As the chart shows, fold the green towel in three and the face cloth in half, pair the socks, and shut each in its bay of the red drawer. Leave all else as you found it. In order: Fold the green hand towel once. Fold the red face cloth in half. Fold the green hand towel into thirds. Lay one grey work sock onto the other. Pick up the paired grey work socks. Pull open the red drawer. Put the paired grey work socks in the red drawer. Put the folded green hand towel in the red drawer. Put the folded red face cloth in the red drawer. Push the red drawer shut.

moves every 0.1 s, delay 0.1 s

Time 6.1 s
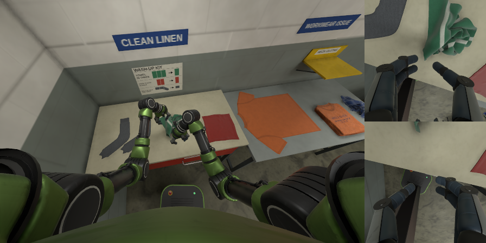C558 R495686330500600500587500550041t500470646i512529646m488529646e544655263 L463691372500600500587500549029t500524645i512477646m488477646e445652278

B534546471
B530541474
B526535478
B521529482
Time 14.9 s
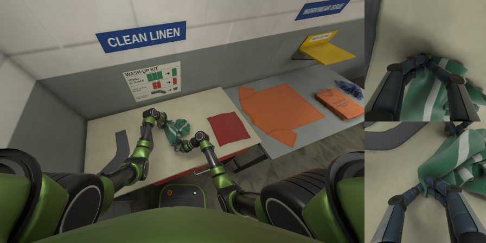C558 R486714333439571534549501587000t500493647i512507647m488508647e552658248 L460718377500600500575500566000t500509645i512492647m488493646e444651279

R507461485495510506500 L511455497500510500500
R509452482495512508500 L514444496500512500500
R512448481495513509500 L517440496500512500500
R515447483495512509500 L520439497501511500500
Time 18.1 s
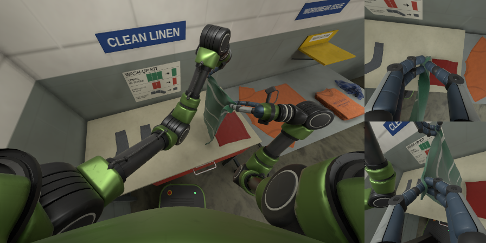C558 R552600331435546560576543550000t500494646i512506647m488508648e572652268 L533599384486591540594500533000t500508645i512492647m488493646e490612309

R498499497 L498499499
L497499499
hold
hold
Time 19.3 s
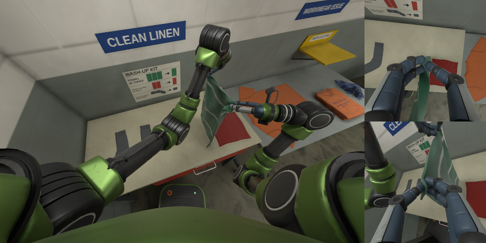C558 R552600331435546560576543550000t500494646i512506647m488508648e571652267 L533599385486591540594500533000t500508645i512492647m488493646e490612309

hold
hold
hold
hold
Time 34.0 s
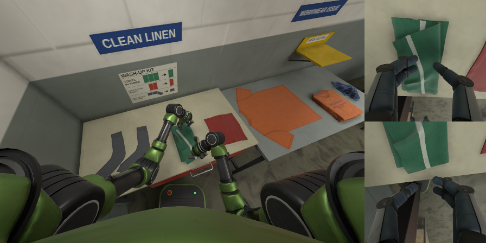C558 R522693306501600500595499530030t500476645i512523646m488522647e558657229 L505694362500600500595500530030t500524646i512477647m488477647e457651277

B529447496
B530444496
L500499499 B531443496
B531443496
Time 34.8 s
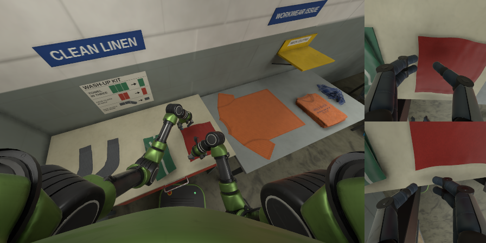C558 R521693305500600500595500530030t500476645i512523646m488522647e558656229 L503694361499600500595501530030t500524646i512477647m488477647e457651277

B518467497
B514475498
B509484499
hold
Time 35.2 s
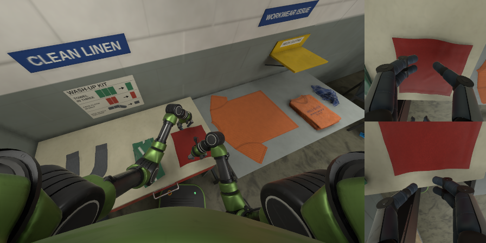C558 R520693305500600500595500530030t500476645i512523646m488522647e555656228 L502694361499600500595501530030t500524646i512477647m488477647e453651275

hold
hold
hold
hold
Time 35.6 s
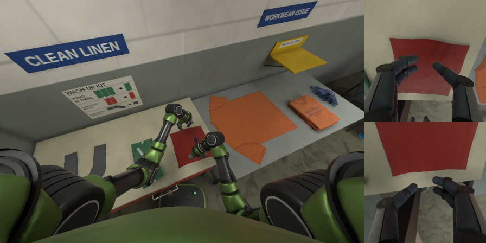C558 R521693305500600500595500530030t500476645i512523646m488522647e557656228 L503694361500600500595500530030t500524646i512477647m488477647e455652276

hold
hold
hold
hold
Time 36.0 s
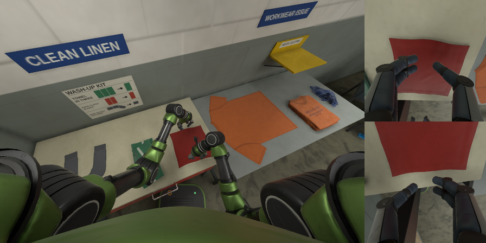C558 R521693305500600500595500530030t500476645i512523646m488522647e556656228 L503694361500600500595500530030t500524646i512477647m488477647e455651276

hold
R500512502 L501511501
R501526505 L503524504500501500500
R503539507500501500500 L505536507
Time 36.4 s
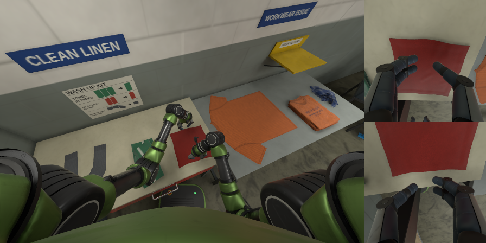C558 R522695306500600500595500530030t500476645i512523646m488522647e556657229 L504697362500600500595500530030t500524646i512477647m488477647e456651277

R503545508 L506541507500502499500
R502543506 L504540505
R501537504 L502535503
R500528501 L501527501501500500500
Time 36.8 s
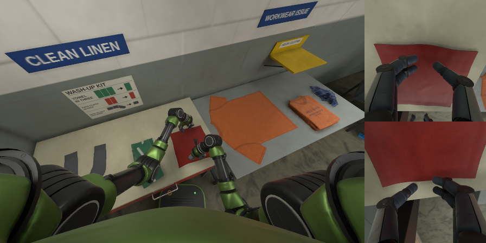C558 R522709308500600499596500529030t500476645i512523646m488522647e556657229 L505709364500600499596500528030t500524646i512477647m488477647e456650279

R500520499 L500520499
R500511499 L500511499
R500505499
L499501499
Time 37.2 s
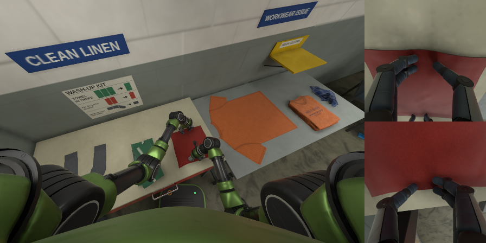C558 R522718309500600500596500529030t500476645i512523646m488522647e556657229 L506718365500600500596500528030t500524646i512477646m488477647e457650280

Rm500501500
hold
Rt500504500i500496500m500496500 Lt500496500i500504500m500504500
Rt500505500i500495500m500495500 Lt500495500m500505500
R499501499t500505500m500495500 L500502499t500495500i500504500m500505500
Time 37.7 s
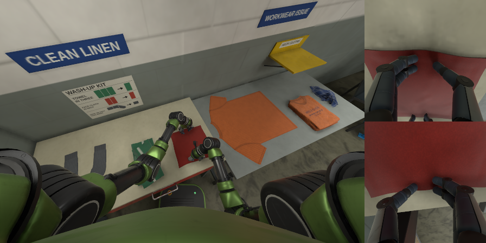C558 R522718309500600500596500529026t500477645i512521646m488521647e556657230 L506718365500600500596500528027t500522646i512479646m488479647e457650280

R499502499t500505500i500495500m500495500 Lt500495500i500504500m500505500
Rt500505500i500495500m500495500 Lt500495500i500504500m500505500
Rt500505500i500495500m500495500 Lt500495500i500504500m500505500
Rt500505500i500495500m500495500 L499502499t500495500i500504500m500505500
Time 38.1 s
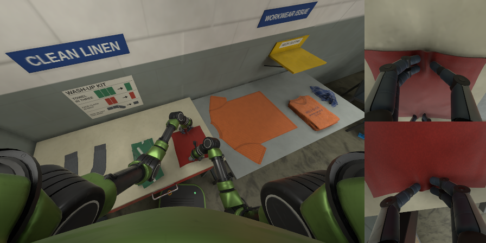C558 R522718310500600500596500529017t500482645i512517647m488516647e556657230 L506718365500600500596500528017t500517646i512483646m488483646e457650281

Rt500505500i500495500m500495500 L499503499t500495500i500504500m500505500
Rt500505500i500494500m500495500 Lt500495500i500504500m500505500
Rt500501500i500494500m500494500 Lt500495500i500504500m500504500
Rt500499500i500493499m500494500 L499502498t500495500i500504500m500504500
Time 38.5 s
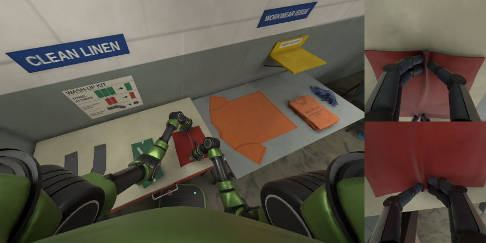C558 R522718310500600500596500529008t500487646i512513647m488512647e556657230 L506718365500600500596500528006t500511645i512488646m488489646e457650281

Ri500493499m500494499 Lt500495500m500505500
Ri500493499m500493499 Lt500494500i500504501
R500502498i500493499m500493499 Lt500499499i500505500m500506499
Ri500493499 Li500506500m500502499
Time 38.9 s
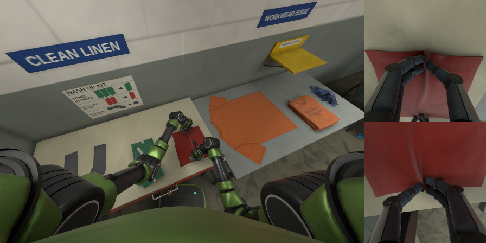C558 R522718310500600500596500529004t500486645i512509648m488506647e555657230 L506718365500600500596500528001t500508647i512490647m488491647e457650281

Ri500492499m500495500 Li500507499
Rt500508497i500492496m500494497 Li500507499
Rt500517492i500486492m500487493 Lt500493497i500505497m500505498
Rt500524488i500481489m500482489 L500502499t500485493i500511495m500511496
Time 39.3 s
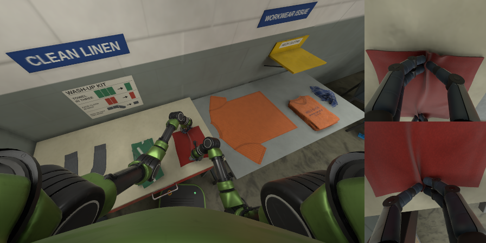C558 R522718310500600500596500529000t500487645i512504647m488502647e556657230 L506718365500600500596500529000t500510646i512493648m488492647e457650281

R500501499t500522489i500483491m500483490 Lt500477488i500517491m500517492
L500502499t500476486i500518490m500518491
Lt500477487i500518491
R500501498
hold
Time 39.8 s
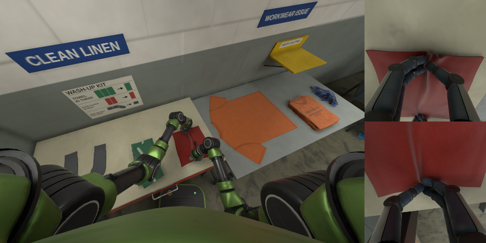C558 R522718309500600500596500529000t500489644i512502646m488501646e556657230 L506718365500600500596500528000t500508645i512494646m488494646e457650281

hold
R505490500500499500500 L500491499500498500500
R510478502500497500500 L502478499500496500500
R516463505501495500500 L505463501500495500500
R519454506504494499500 L509453502500494500500
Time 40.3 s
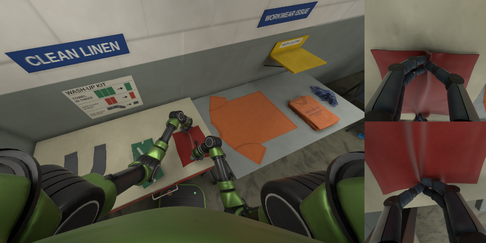C558 R525711310500600501595500532000t500490644i512502646m488501646e555657230 L507712365500600500595500532000t500508645i512494646m488494646e457650279

R521448506509496499500 L513447504
R521446506512498498500 L516445505500497500500
R516452503513499499500 L513451504
R507462501510500499500 L505461501
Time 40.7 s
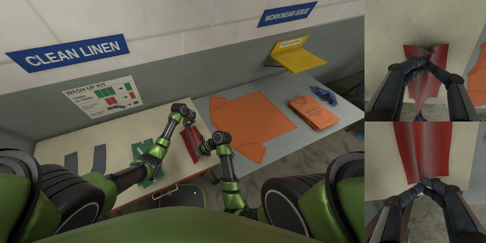C558 R533693313501599514593495535000t500490644i512502646m488501646e554656227 L512693367500600500593500536000t500508645i512494646m488494646e459648282

R491480496502500498500 L490480496500500498500
R476497491494500496500 L477497491501500496500
R465513487490500493500 L465513486503500492500
R459522485491500490500 L460522484504500489500
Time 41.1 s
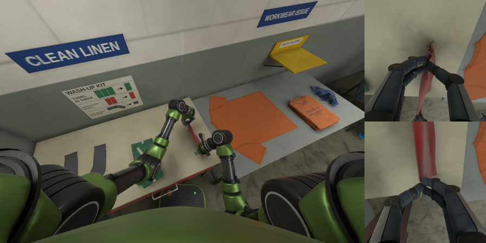C558 R528689311504599513593492535000t500490644i512502646m488501646e554656228 L507689365503600501593497536000t500508645i512494646m488494646e457649281

R457528483496500487500 L457529482506500486500
R457531482501500484500 L456532481507500484500
R458534482505500482500m500484491 L457534481507500482500
R460535483507500482500 L460535483507500481500
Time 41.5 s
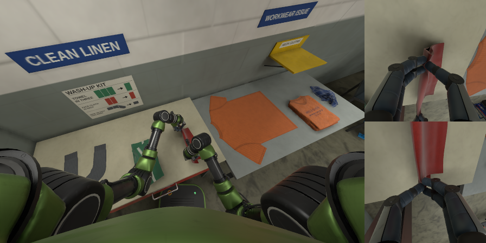C558 R514699306522597508591477535000t500490644i512502646m488501646e559657232 L492699359521597508591478535000t500508645i512494646m488494646e448655266

R463535485507500483500 L464535485507499482500
R468533487507500486500 L469533488507499484500m500516492
R475528489505500489500 L476528490505500488500
R483521492504500492500 L483521492504500492500
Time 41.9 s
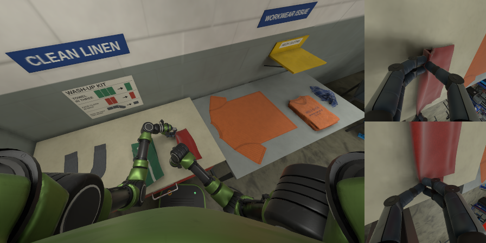C558 R501711301542589516583455532000t500490644i512502646m488501646e558658240 L480711355542589516583455533000t500508645i512495646m488494646e443657255

R491512495 L491512495
hold
R500501498
L500500499500500500500
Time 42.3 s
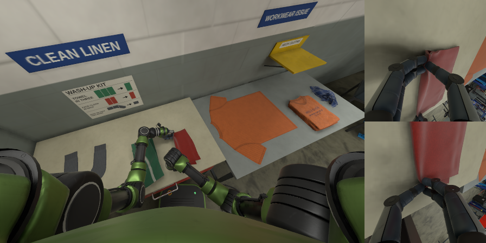C558 R498716300547586518581450531000t500490644i512502646m488501646e555658242 L477716353546587518581450532000t500508645i512495646m488495646e442657253

hold
hold
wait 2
L501499500
L502499500
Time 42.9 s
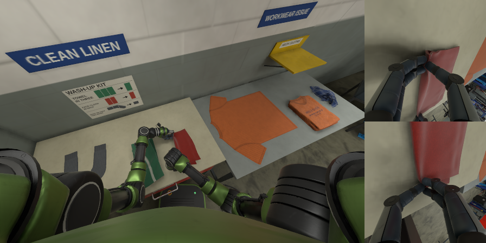C558 R498716300546587518581450531000t500490644i512502646m488501646e555658242 L477716353546587518581450532000t500508645i512495646m488495646e442657253

hold
hold
hold
R505491501499500503500 L505490501499500503500
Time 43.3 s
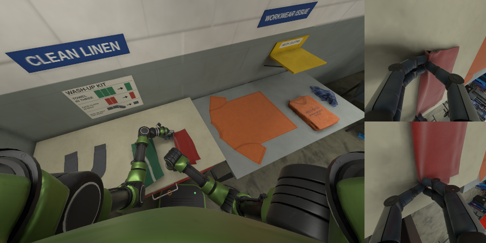C558 R498716300546587518581450531000t500490644i512502646m488501646e555658242 L477716353546587518581450532000t500508645i512495646m488495646e442657253

R510482503497500506500 L509481503498500506500
R516472505496500510500 L515470505497500509500
R520466507495500512500 L520465507495500512500
R525462508495500513500 L524461509495500513500
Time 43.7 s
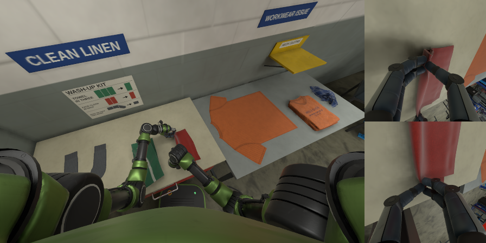C558 R502709301539591515585459533000t500490644i512502646m488501646e557658240 L481709355539591516584458533000t500508645i512495646m488494646e443657254

R528460510495500513500 L528459510495500513500
R531460511496500512500 L530458511495500513500
R532460512498499512500 L533459512495500513500
R534462512501499512500 L534461513495500513500
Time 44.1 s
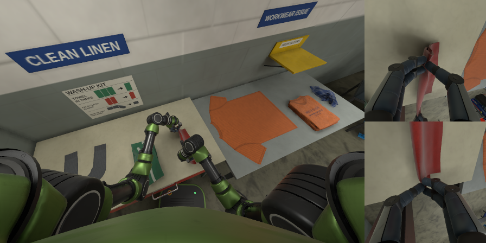C558 R511695305522597509590476535000t500490644i512502646m488501646e559657235 L490695358523597509590475535000t500508645i512495646m488494646e445656261

R536464512504499513500 L536463513495500512500
R537468512509500512500 L537467513495500511500
R536472512512500510500 L536471513496500510500
R532478510513500507500 L532476511497500509500
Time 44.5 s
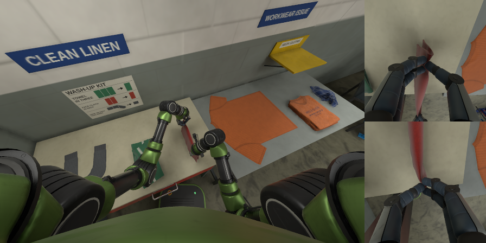C558 R524682310506598516593489535000t500490644i512502646m488501646e557657230 L503682363508600503593491536000t500508645i512494646m488494646e453652275

R526482508512499505500 L527480509498500507500
R516489504508500503500 L516488505
R506495501504500501500 L507494502
hold
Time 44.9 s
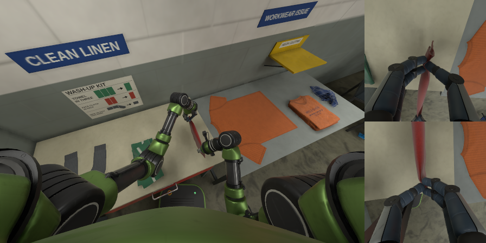C558 R532676313499596529594491534000t500490644i512502646m488501646e554656224 L511676366500600500593499536000t500508645i512494646m488494646e460647285

R499500499
hold
hold
hold
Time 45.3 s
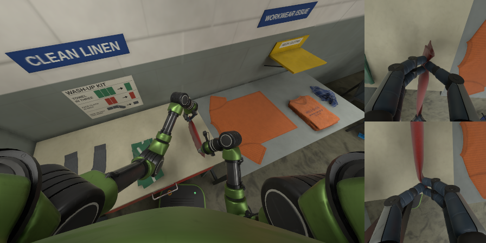C558 R532676313499596529594490534000t500490644i512502646m488501646e554656223 L512676366501600500593499536000t500508645i512494646m488494646e461647285

L499500499
L498500499
hold
hold
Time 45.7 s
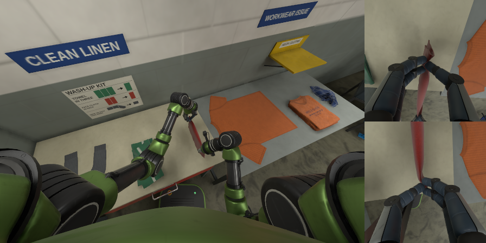C558 R532676313499596529594490534000t500490644i512502646m488501646e554656224 L511676367501600501593499536000t500508645i512494646m488494646e460647285

hold
hold
hold
hold
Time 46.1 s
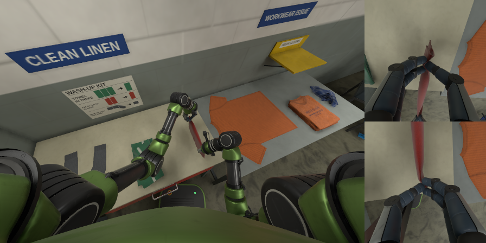C558 R532676313499596529594490534000t500490644i512502646m488501646e554656224 L511676367501600501593499536000t500508645i512494646m488494646e460647285

hold
hold
hold
hold
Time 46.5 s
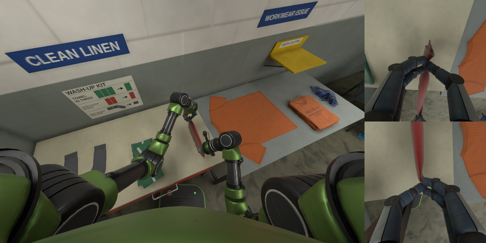C558 R532676313499596529594490534000t500490644i512502646m488501646e554656224 L511676366501600501593499536000t500508645i512494646m488494646e460647285

hold
hold
hold
hold
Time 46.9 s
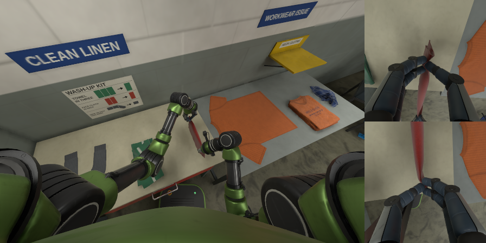C558 R532676313499596529594490534000t500490644i512502646m488501646e554656224 L511676366501600501593499536000t500508645i512494646m488494646e460647285

hold
hold
hold
hold
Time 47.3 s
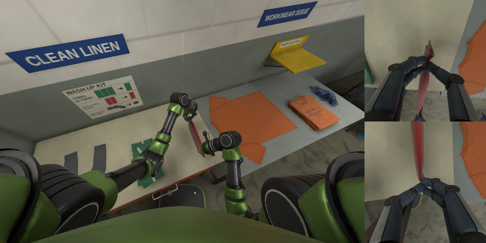C558 R532676313499596529594490534000t500490644i512502646m488501646e554656224 L511676366501600501593499536000t500508645i512494646m488494646e460647285

R498499498 L497499498
R487499494497500500500 L487499494
R474499490493500500500 L474499489499500501500
R462499485490499500500 L461499483
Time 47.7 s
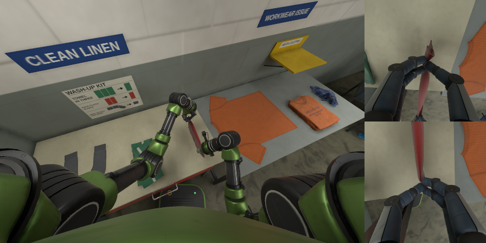C558 R530676312500596527594491534000t500490644i512502646m488501646e554656224 L508676365501600500593499536000t500508645i512494646m488494646e460647284

R455499483488499500500 L453499481
R451499481486499500500 L449499480
R450499481486499500500 L449499479
R453500481488500500500 L452500480
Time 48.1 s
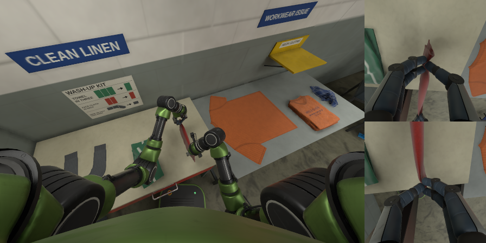C558 R512676305500600510593496536000t500490644i512502646m488501646e557657233 L490676358500600500593500537000t500508645i512494646m488494646e451652275

R458501483490500500500 L456502482
R464503485 L463504484
R471505488496500501500 L469505487
R480508490 L477507490
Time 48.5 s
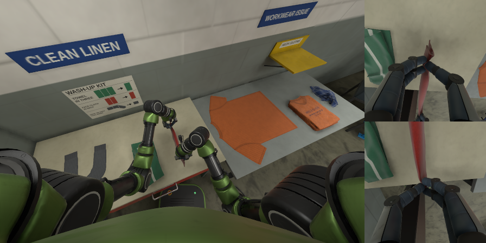C558 R498677300501600501593499536000t500490644i512502646m488501646e556658239 L476677352500600500593500536000t500508645i512494646m488494646e446655267

R488511494 L485510493
R497514498 L494514497
R505516501 L501516499
R510517502 L506517501
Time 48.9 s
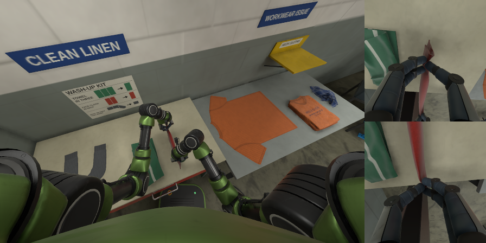C558 R495681299500600500593500536000t500490644i512502646m488501646e556658239 L472681351500600500593500537000t500508645i512494646m488494646e445656265

R510517503 L509517502
R506517501 L510517503
R501517499 L511517504
R497515497 L511515503
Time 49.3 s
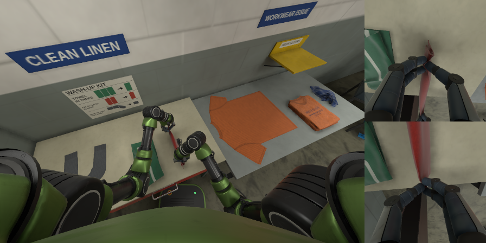C558 R498688300500600500593500536000t500490644i512502646m488501646e558657236 L475688352500600499593500536000t500508645i512494646m488494646e445656264

R494512497 L510512503
R495508497 L507507502
hold
hold
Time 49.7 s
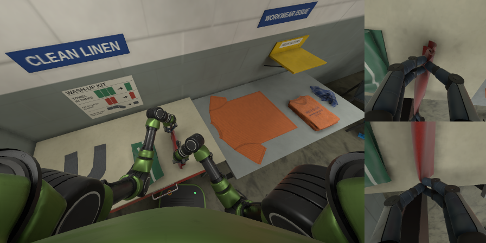C558 R496692299500600500593500536000t500490644i512502646m488501646e558657235 L478692353500600499593501536000t500508645i512494646m488494646e446656265

L500499499
hold
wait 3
R502494499 L501499499
R504488500 L502498500
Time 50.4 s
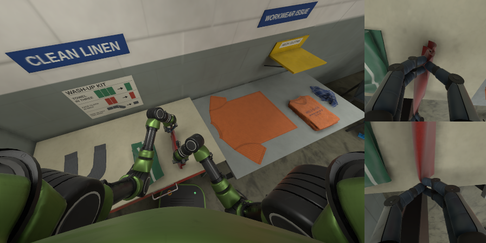C558 R496692299500600500593500536000t500490644i512502646m488501646e559657235 L478692354500600500593500536000t500508645i512494646m488494646e446656265

R506485501501499500500 L504498501
R509488503 L507499502
R514497505500500501500 L512503504500500501500
R519508506499500502500 L517507506500500502500
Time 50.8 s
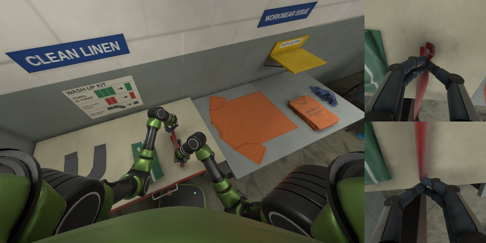C558 R499688300500600501593500537000t500490644i512502646m488501646e558657235 L480692354500600500593500536000t500508645i512494646m488494646e447655265

R523518507498500504500 L522512508499500504500
R525524509497500506500 L526515509498500506500
R528528510497500508500 L530519511497500508500
R530530511497500509500 L533523512497500509500
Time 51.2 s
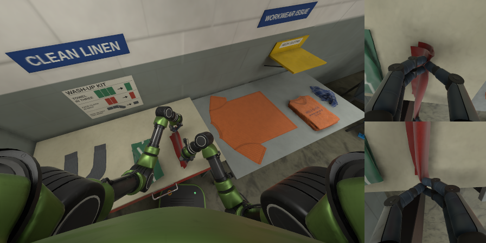C558 R507694303494600498593507537000t500490644i512502646m488501646e558657233 L488696357494600497593507536000t500508645i512494646m488494646e450654270

R531531511497500509500 L534526512497500510500
R530532511496500510500 L533528512497501510500
R527531510496500510500 L529528510496500510500
R524529509496500509500 L525527509497500509500
